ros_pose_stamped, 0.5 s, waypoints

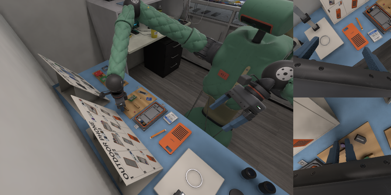R 742 -323 841, 0 0 -100, -35 -94 0, 15. L 553 114 1067, 62 -27 -73, -65 -70 -30, 110. Base. Camera 914 156 1483, -40 -52 -75, -77 64 -4
right_pose: {position: {x: 0.7416, y: -0.3233, z: 0.8412}, orientation: {x: -0.984, y: 0.176, z: -0.001, w: 0.001}}
right_gripper: {position: 0.0150}
left_pose: {position: {x: 0.5526, y: 0.1137, z: 1.0666}, orientation: {x: -0.846, y: 0.389, z: -0.365, w: 0.007}}
left_gripper: {position: 0.1100}
base: {forward: 0.0000, left: 0.0000, turn_left: 0.000}

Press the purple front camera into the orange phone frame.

right_pose: {position: {x: 0.7416, y: -0.3229, z: 0.8410}, orientation: {x: -0.984, y: 0.176, z: 0.000, w: 0.001}}
right_gripper: {position: 0.0077}
